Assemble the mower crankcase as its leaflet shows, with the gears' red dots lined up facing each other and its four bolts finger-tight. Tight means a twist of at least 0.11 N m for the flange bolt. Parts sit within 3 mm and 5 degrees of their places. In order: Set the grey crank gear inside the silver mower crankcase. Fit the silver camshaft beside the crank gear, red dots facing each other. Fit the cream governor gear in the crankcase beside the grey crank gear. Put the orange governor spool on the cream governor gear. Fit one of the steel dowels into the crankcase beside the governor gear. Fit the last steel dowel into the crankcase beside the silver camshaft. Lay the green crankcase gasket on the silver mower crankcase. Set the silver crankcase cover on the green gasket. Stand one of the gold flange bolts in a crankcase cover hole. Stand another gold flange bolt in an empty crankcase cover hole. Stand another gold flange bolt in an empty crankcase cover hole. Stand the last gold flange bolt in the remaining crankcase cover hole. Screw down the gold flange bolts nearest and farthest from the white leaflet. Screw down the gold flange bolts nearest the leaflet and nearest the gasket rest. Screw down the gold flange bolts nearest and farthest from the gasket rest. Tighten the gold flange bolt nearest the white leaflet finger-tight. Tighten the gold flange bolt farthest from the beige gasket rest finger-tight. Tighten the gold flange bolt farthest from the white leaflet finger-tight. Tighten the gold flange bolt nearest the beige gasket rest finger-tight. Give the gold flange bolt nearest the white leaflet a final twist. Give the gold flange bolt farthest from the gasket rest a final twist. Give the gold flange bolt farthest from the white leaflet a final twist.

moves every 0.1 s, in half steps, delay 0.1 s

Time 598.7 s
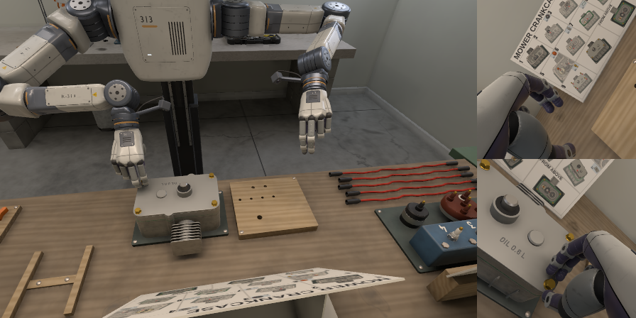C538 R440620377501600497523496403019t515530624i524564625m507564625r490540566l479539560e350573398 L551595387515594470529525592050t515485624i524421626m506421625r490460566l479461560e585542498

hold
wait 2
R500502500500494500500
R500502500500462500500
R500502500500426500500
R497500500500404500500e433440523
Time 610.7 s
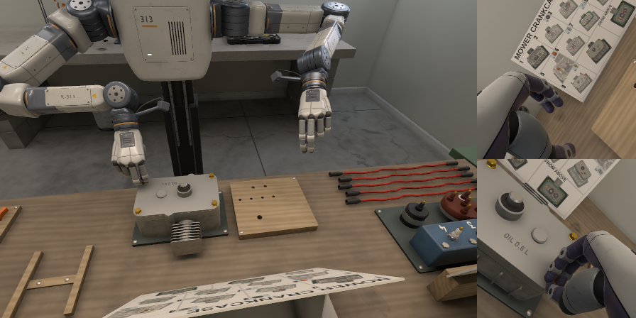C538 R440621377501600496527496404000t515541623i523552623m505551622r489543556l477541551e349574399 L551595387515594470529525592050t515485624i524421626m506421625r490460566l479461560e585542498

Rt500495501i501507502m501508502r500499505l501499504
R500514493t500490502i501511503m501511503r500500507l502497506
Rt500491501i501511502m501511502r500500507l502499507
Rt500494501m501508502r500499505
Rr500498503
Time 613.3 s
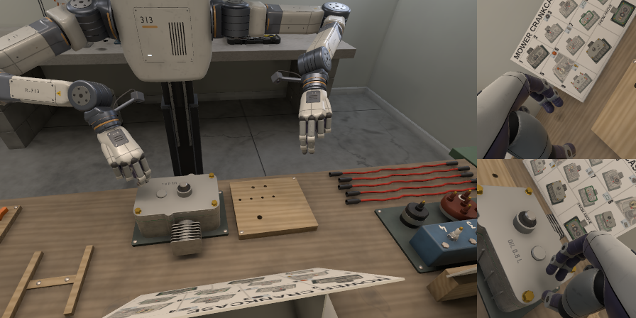C538 R441613371504600497572495431019t515530625i524564625m506564625r490540566l479540560e339562401 L551595387515594470529525592050t515485624i524421626m506421625r490460566l479461560e585542498

R502496482500460500500
R500498483500460500500
R501498484500458500500
R503498483500458500500
R503498483500460500500
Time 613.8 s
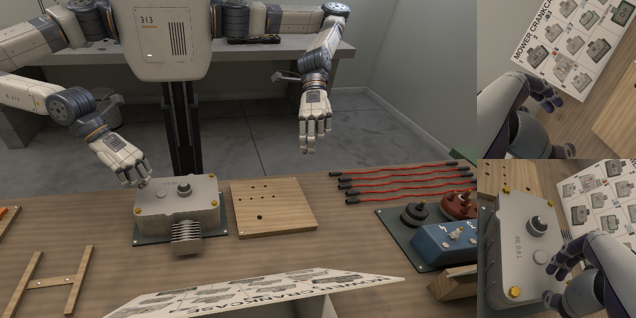C538 R441613366505600498593495465019t515530625i524564625m506564625r490540566l479540560e339557400 L551595387515594470529525592050t515485624i524421626m506421625r490460566l479461560e585542498

R503500483500460500500
R503500483500458500500
R502500486502458499500
R501498484502460499500
R503500483500460500500
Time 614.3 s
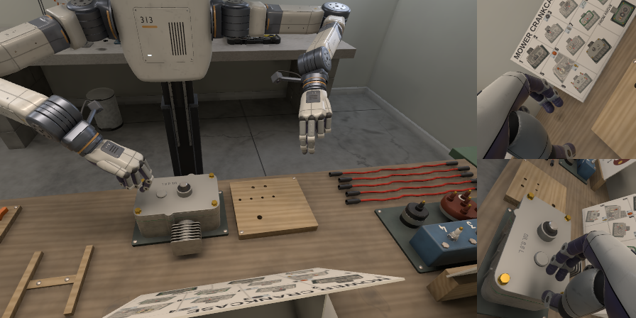C538 R442612362505600501600495499019t515530625i524564625m506564625r490540566l479540560e343558397 L551595387515594470529525592050t515485624i524421626m506421625r490460566l479461560e585542498

R503500483498458501500e533506481
R504502485500458500500e535504480
R503500483500458500500
R503502483500460500500
R503502483500460500500
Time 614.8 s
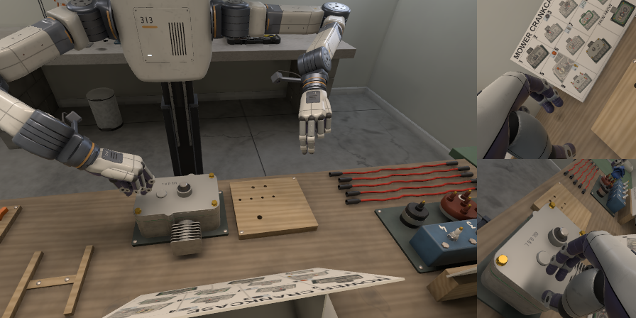C538 R443612358505600502594495535019t515530625i524564625m506564625r490540566l479540560e353560392 L551595387515594470529525592050t515485624i524421626m506421625r490460566l479461560e585542498

R501504484500460500500
R501502484500460500500
R503502483500460500500
R503502483498460501500
R503502483498460501500e556492483
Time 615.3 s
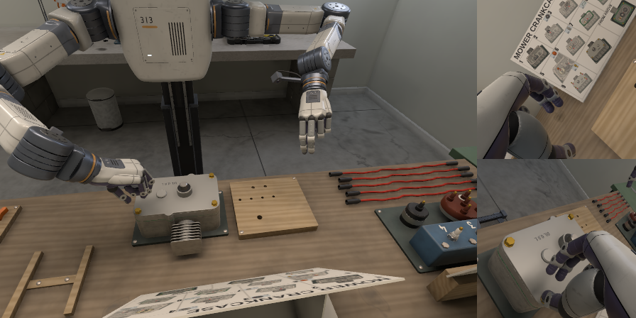C538 R443613354505600504578494562019t515530625i524564625m506564625r490540566l479540560e363561388 L551595387515594470529525592050t515485624i524421626m506421625r490460566l479461560e585542498

R503502483500460500500e561488482
R503504483501458502500
R502504486500462503500
R503502490498476501500
R499500496500490500500
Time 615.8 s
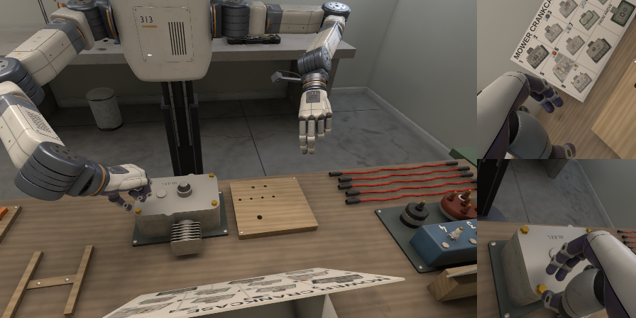C538 R444614350503600505551495586019t515530625i524564625m506564625r490540566l479540560e379559384 L551596387515594470529525593050t515485624i524421626m506421625r490460566l479461560e585542498

R500500500500498500500
R500500500
hold
R500510500
R500528500
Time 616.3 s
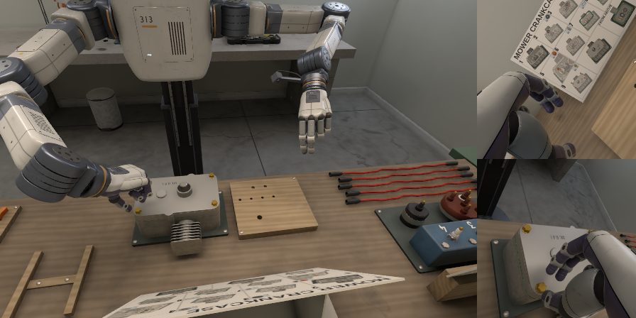C538 R444614350503600505551495586019t515530625i524564625m506564625r490540566l479540560e380559384 L551595387515594470529525592050t515485624i524421626m506421625r490460566l479461560e585542498

R500538500
R500532500
R500526500
R500520500
R500516500
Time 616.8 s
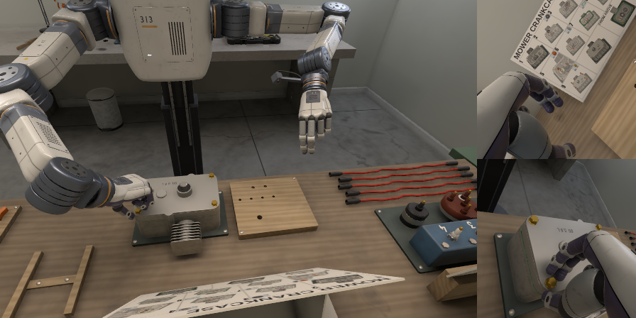C538 R444621350503600505551494586019t515530625i524564625m506563625r490540566l479540560e382563384 L551595387515594470529525592050t515485624i524421626m506421625r490460566l479461560e585542498

hold
hold
hold
hold
hold
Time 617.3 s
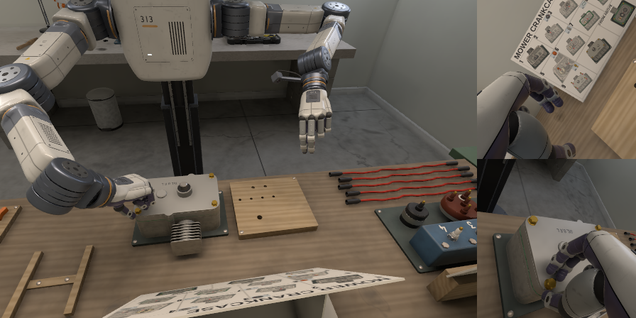C538 R444621351503600505551494586019t515530625i524564625m506563625r490540566l479540560e382563384 L551595387515594470529525592050t515485624i524421626m506421625r490460566l479461560e585542498

hold
Rt500502500i500500501m500500501
R496514498497502502500t500506500i500497501m500496501
R496514498495502503500i500496501
R496514498i499494500m500495500
R498516497497502502500t500503499i499497499m500499499
R498516497498504501500t501509498i499495499m500497499r500500499l500500498
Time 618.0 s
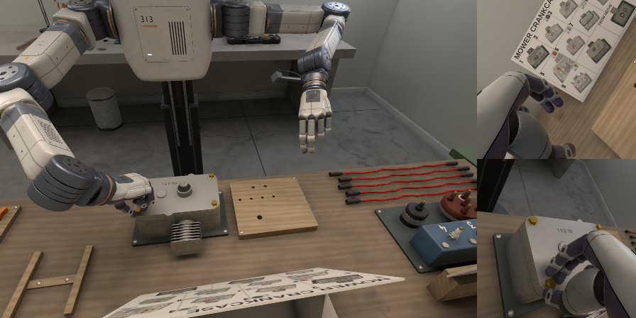C538 R444621351502600503552496586010t515534625i524560626m506558625r490540566l479540560e381563384 L551595387515594470529525592050t515485624i524421626m506421625r490460566l479461560e585542498

R498516497498506501500t501511497i499495499m500496499r500500497
R496514498500508503500m500496499l501500497
R498514501501510502500i500497499r500500497
R498514501500516500500r500500497l501501498e478502503
R500514503500528500500r500500497l501500498
